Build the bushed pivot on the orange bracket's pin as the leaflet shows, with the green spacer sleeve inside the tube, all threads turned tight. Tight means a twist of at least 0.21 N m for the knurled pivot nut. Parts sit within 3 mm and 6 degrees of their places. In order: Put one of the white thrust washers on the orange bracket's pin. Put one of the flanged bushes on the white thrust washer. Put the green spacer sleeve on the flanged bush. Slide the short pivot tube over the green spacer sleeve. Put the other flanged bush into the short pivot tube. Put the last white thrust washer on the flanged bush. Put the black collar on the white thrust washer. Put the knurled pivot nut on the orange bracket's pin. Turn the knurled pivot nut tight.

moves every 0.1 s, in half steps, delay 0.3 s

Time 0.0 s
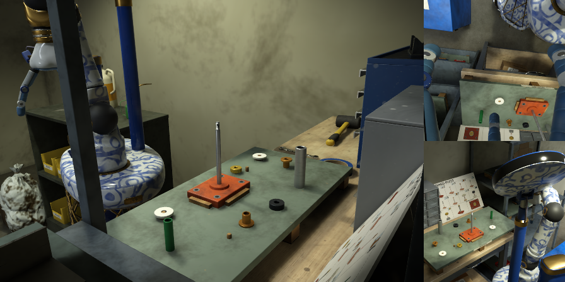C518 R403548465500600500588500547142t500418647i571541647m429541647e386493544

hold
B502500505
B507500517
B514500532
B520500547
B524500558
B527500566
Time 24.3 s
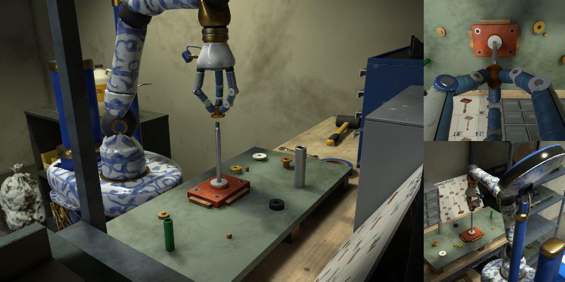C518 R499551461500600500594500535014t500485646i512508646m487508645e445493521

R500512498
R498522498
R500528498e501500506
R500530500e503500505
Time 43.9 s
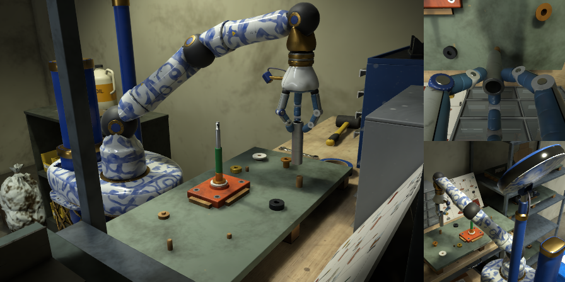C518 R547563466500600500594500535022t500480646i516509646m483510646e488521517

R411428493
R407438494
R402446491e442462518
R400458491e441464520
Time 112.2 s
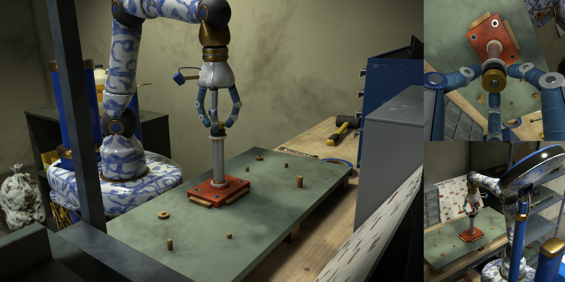C518 R498561461500600500511500599040t500472646i525514647m476514647e441493518

Rt500502500i497499500m503498500
Rt500504500i495498500m505497500
Rt500504500i495498500
Rt500504500i495497500m505497500
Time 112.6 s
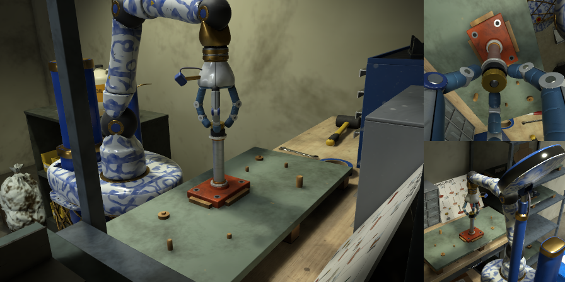C518 R498561461500600500507500600040t500472646i525514647m476514647e441493518

Rt500501500i499499499m501499499
Rt500505498i493496497m508495496
Rt500510496i487493494m514492493
Rt500511495i485491492m516491492
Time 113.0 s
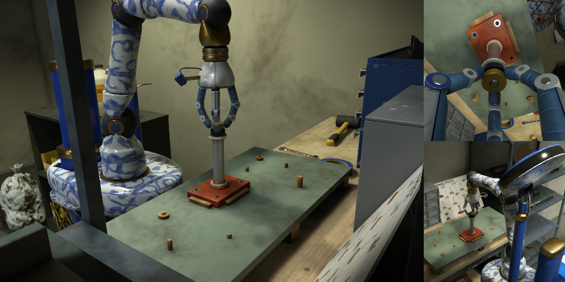C518 R499561461500600500507500600028t500477646i519511646m481511646e441493518

R500498500500506500500t500511495
R500498498500544500500t500510496i487492493m514492493e505500507
R500500498500586500500
R500500500498606500500t500510496i485492493m514490493
R500500500500610500500t500512495i483492491m516489491
R500500500500608498500t500514494i481491490m518488490
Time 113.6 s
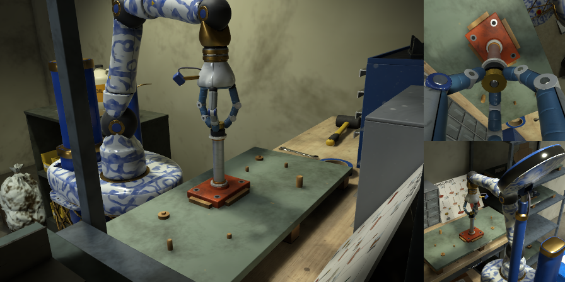C518 R499561461500600500530500595027t500478646i518510646m482511646e442493518

R500500498500610500500i481490489m519488489e508502509
R498500500500610500500
R500500500500610500500i481490490
R498500500500610500500e510502510
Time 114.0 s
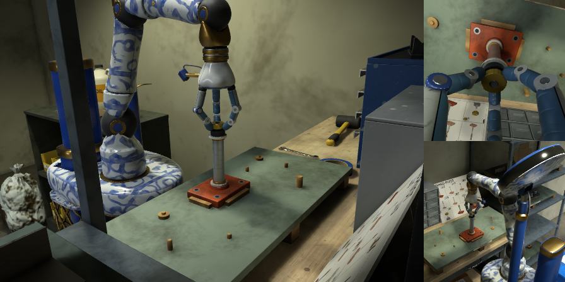C518 R499561461500600500590500544026t500479646i518510646m482511646e442493519

R500500500500610500500
R500500500500610498500
R498500500500610498500e515504515
R498500500500610500500
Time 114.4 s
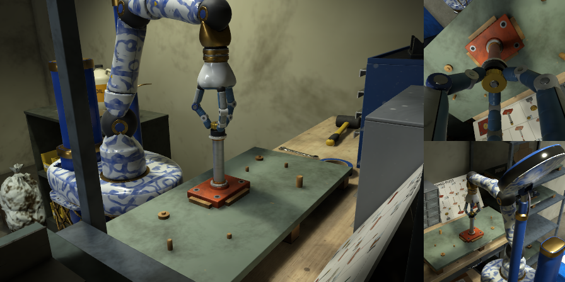C518 R499561461500600500593500463026t500479646i518511646m482511646e444493521

R500500500500608500500t500513494m518488490
R500500500500608500500
R500500500500610500500e536514527
R500500500500610500500
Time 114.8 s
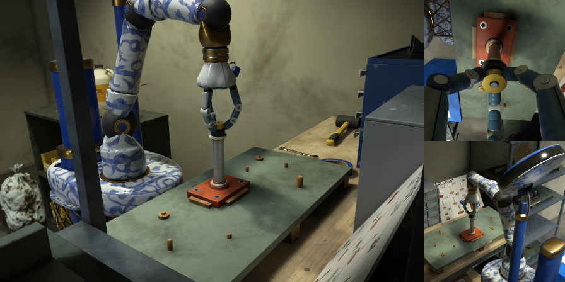C518 R499561461500600500536500407026t500479646i518511646m482511646e448494524

R500502502500610500500
R500502502500610500500e551526533
R500502500498608500500i482491490m517488490
R500502500500594500500
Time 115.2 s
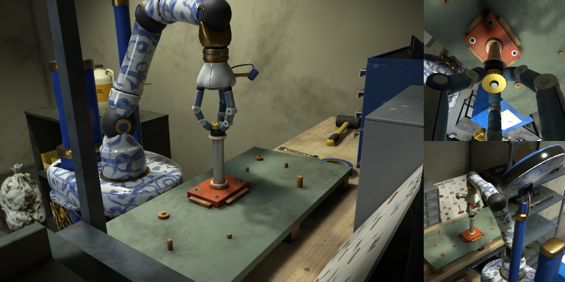C518 R499561461500600500457500410026t500479646i518510646m482511646e455497529

R500502500500580500500
R500502500500568500500i480493490m516486490
R500502500500560500500
R500502500500548500500i477494489m515484490
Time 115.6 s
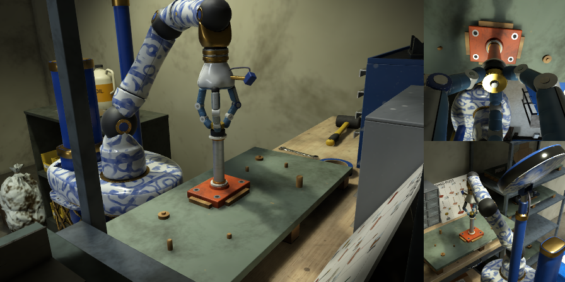C518 R498561461500600500407500464026t500479645i519509646m483512646e465502535

R500502500500540500500
R500502498500522502500
R500502498500508502500t500514493i477495489m514483490
hold
